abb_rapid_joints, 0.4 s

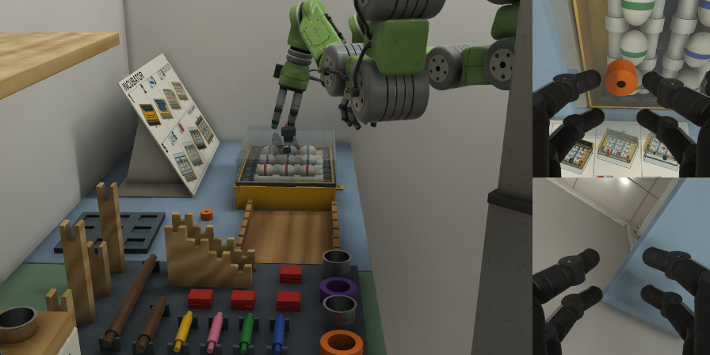R joints 13 -10 77 41 128 138 40, 512 -301 931, 0 0 -100, 28 96 0, 34, tips 18 -25 147, 18 25 147, -18 25 146, -18 -26 147. L joints -33 7 72 30 34 -131 28, 544 -29 976, 18 16 -97, -66 75 0, 33, tips 18 24 146, 18 -25 147, -18 -22 146, -18 22 146. Torso joints 735. Base. Camera -457 1001 1363, 67 -65 -34, -70 -71 -2
T_ROB_R: MoveAbsJ [13.5,-10.0,77.3,40.8,127.5,138.1,40.2], vmax, fine, tool0;
T_ROB_R: g_MoveTo 34.4;
T_ROB_R: Set_thumb [18.4,-24.9,146.7];
T_ROB_R: Set_index [18.4,25.5,146.6];
T_ROB_R: Set_middle [-18.4,25.2,146.5];
T_ROB_R: Set_ring [-18.4,-25.5,146.7];
T_ROB_L: MoveAbsJ [-32.6,7.1,71.8,29.9,34.1,-131.5,27.7], vmax, fine, tool0;
T_ROB_L: g_MoveTo 32.9;
T_ROB_L: Set_thumb [18.2,24.3,146.5];
T_ROB_L: Set_index [18.4,-24.6,146.8];
T_ROB_L: Set_middle [-18.4,-22.5,146.0];
T_ROB_L: Set_ring [-18.4,22.3,146.0];
Set_torso [734.6];
Set_base [0.0,0.0,0.0];

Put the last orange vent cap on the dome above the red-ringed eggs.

T_ROB_R: MoveAbsJ [13.5,-10.1,77.4,40.8,127.5,138.1,40.1], vmax, fine, tool0;
T_ROB_R: Set_thumb [18.5,-24.7,146.6];
T_ROB_R: Set_index [18.4,25.2,146.5];
T_ROB_R: Set_middle [-18.4,25.8,147.0];
T_ROB_R: Set_ring [-18.4,-25.8,147.2];
T_ROB_L: MoveAbsJ [-30.8,5.8,81.2,25.8,39.7,-139.8,34.3], vmax, fine, tool0;
T_ROB_L: g_MoveTo 33.4;
T_ROB_L: Set_thumb [18.2,24.5,146.4];
T_ROB_L: Set_index [18.4,-25.3,147.0];
T_ROB_L: Set_middle [-18.4,-23.8,146.2];
T_ROB_L: Set_ring [-18.4,24.2,146.6];
Set_base [0.0,0.1,0.0];
